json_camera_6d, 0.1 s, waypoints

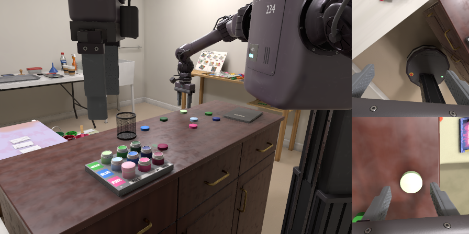R 45 -67 1397, -3 95 32, -71 -25 66, 60. L -94 -28 345, -3 95 32, -10 -32 94, 110. Base. Camera 429, 3 -95 -32
{"right": {"position": [0.045, -0.067, 1.397], "rotation": [-0.701, 0.206, -0.683, -0.712, -0.246, 0.657], "gripper": 0.060}, "left": {"position": [-0.094, -0.028, 0.345], "rotation": [-0.995, 0.002, -0.102, -0.097, -0.319, 0.943], "gripper": 0.110}, "base": [0.000, 0.000, 0.000]}

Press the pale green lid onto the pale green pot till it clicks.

{"right": {"position": [0.045, -0.068, 1.397], "rotation": [-0.702, 0.204, -0.683, -0.712, -0.251, 0.656], "gripper": 0.060}, "left": {"position": [-0.094, -0.028, 0.345], "rotation": [-0.995, 0.001, -0.102, -0.097, -0.321, 0.942], "gripper": 0.110}, "base": [0.000, 0.000, 0.000]}
